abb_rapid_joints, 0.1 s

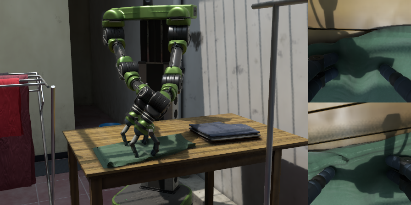R joints -44 53 27 -40 -84 -82, 600 185 821, 0 0 -100, -67 75 0, 73, tips 0 -45 145, 12 44 146, -12 46 146. L joints 13 42 48 36 -72 113, 739 305 822, 0 0 -100, 66 -75 0, 58, tips 0 38 145, 12 -38 146, -12 -38 146. Torso joints 590. Base. Camera 2090 965 1328, -90 -41 -18, -41 91 -1
T_ROB_R: MoveAbsJ [-44.2,53.5,27.2,-40.1,-84.3,-81.9], vmax, fine, tool0;
T_ROB_R: g_MoveTo 72.8;
T_ROB_R: Set_thumb [0.0,-44.6,145.3];
T_ROB_R: Set_index [11.5,44.4,146.3];
T_ROB_R: Set_middle [-11.5,46.0,146.5];
T_ROB_L: MoveAbsJ [12.6,42.5,48.3,36.0,-72.4,113.5], vmax, fine, tool0;
T_ROB_L: g_MoveTo 58.3;
T_ROB_L: Set_thumb [0.0,37.5,145.2];
T_ROB_L: Set_index [11.5,-38.0,146.4];
T_ROB_L: Set_middle [-11.5,-37.7,146.1];
Set_torso [589.6];
Set_base [0.0,0.0,0.0];

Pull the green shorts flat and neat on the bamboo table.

T_ROB_R: MoveAbsJ [-44.2,53.2,27.5,-40.2,-84.4,-82.0], vmax, fine, tool0;
T_ROB_R: g_MoveTo 60.0;
T_ROB_R: Set_thumb [0.0,-38.1,145.2];
T_ROB_R: Set_index [11.5,37.4,146.2];
T_ROB_R: Set_middle [-11.5,40.4,146.5];
T_ROB_L: MoveAbsJ [12.5,42.6,48.1,36.1,-72.3,113.4], vmax, fine, tool0;
T_ROB_L: g_MoveTo 51.4;
T_ROB_L: Set_thumb [0.0,35.4,145.2];
T_ROB_L: Set_index [11.5,-34.0,146.4];
T_ROB_L: Set_middle [-11.5,-33.7,146.1];
